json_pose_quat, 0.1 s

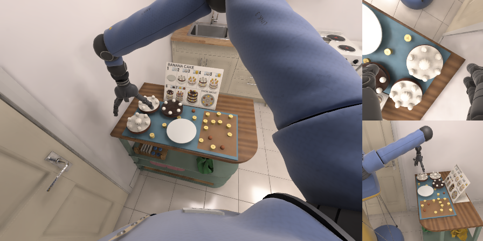R 720 179 1042, -1 -1 -100, -6 100 -1, 152, tips 0 -100 172, 15 99 173, -15 99 173. Base. Head -8 51. Camera 134 -12 1635, 62 -9 -78, -14 -99 0
{"arm": {"position": [0.720, 0.179, 1.042], "rotation": [0.003, 0.031, -0.999, 0.005], "gripper": 0.152, "thumb": [0.000, -0.100, 0.172], "index": [0.015, 0.099, 0.173], "middle": [-0.015, 0.099, 0.173]}, "base": [0.000, 0.000, 0.000], "head": [-0.138, 0.891]}

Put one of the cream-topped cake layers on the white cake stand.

{"arm": {"position": [0.735, 0.186, 0.994], "rotation": [-0.001, 0.053, -0.999, 0.005], "thumb": [0.000, -0.103, 0.170], "index": [0.015, 0.102, 0.172], "middle": [-0.015, 0.102, 0.172]}}
